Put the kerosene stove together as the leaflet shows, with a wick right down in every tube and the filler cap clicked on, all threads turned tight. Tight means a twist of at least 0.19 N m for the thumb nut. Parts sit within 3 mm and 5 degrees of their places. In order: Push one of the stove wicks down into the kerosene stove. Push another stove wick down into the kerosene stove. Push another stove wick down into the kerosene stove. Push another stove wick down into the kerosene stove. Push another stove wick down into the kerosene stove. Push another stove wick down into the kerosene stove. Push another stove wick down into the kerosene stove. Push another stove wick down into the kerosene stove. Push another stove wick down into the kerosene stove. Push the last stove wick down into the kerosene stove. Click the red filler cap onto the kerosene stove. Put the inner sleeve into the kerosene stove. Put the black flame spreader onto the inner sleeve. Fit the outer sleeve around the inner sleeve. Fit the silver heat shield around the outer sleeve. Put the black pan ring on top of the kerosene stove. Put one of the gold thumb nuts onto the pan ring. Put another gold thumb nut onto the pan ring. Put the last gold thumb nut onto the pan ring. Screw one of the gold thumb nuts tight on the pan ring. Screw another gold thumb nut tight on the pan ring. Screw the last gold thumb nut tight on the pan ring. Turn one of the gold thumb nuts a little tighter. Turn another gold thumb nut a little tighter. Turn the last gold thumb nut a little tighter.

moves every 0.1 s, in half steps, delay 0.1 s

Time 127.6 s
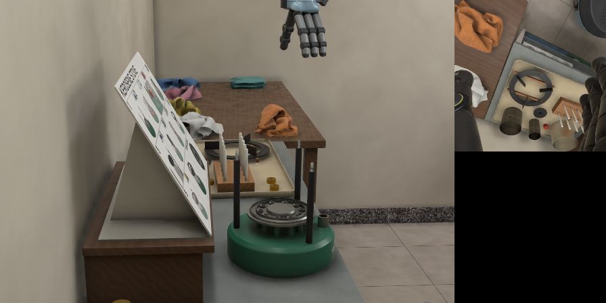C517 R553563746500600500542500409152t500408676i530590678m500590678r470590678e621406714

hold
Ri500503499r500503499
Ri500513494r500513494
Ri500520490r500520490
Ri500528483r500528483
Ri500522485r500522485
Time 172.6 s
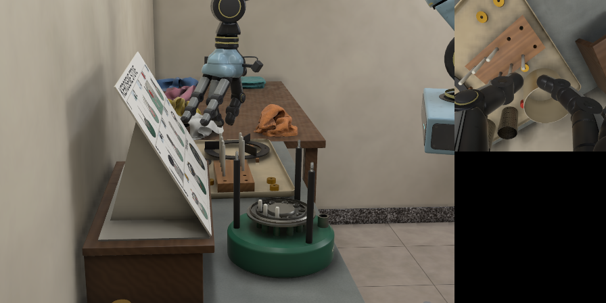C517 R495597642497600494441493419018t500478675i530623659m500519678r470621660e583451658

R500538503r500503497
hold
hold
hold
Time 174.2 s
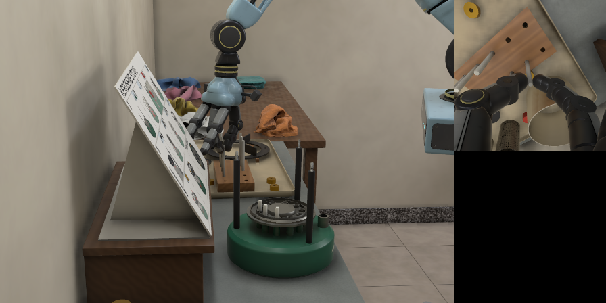C517 R495613643496600494441493419005t500485676i530621661m500513679r470624657e574458660

Rt500506497i500499501m500489495r500493506
R500498500t500507497i500494505m500489495
R500486500t500507497i500492506m500489495r500492506
R500470500i500491507r500492506
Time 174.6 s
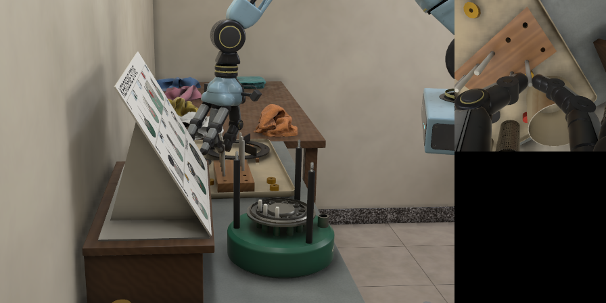C517 R495613643496600494441493419003t500485676i530620662m500512678r470619661e574458660

R501442498i500493505r500492506
R505420494i500493505r500492505
R521408473500498500500i500496503r500492505
R539408449i500497502r500492505
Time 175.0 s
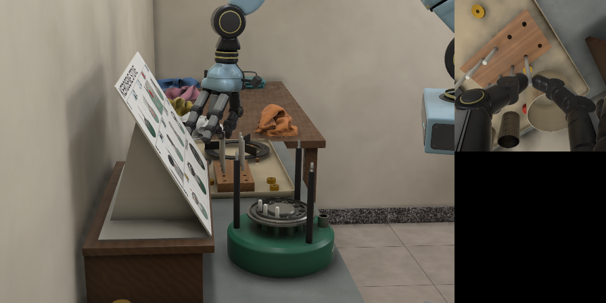C517 R495602643495600494441493419003t500485675i530610669m500512677r470610668e581453658

R552416432500498500500i500499500r500492505
R559426419498496499500r500492504
R558440408500496497500
R552452399500496497500
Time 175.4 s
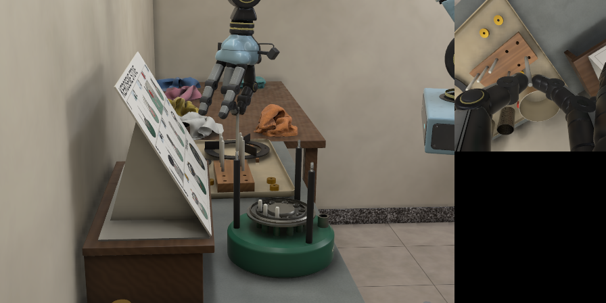C517 R506584630495600494443492418003t500485675i530603673m500512677r470600674e597441648

R544468387500494497500r500497501
R537484382
R527500380498496499500
R521508377498496499500
